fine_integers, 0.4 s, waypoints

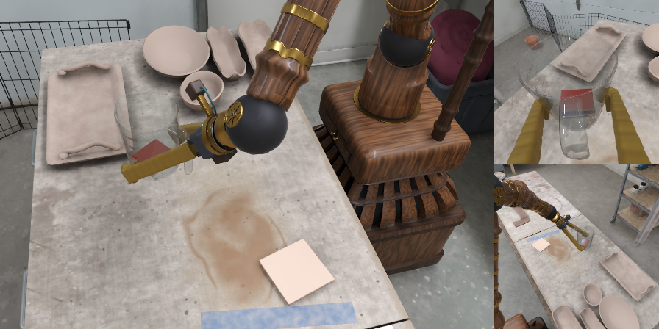R 762 316 138, 49 -57 -66, -76 -65 0, 115. Camera 769 1012 837, -19 -65 -73, -97 25 3
76153,31565,13796,23532,-10803,10639,11513

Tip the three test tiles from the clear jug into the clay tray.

82346,24307,15168,21262,-14024,9307,10576
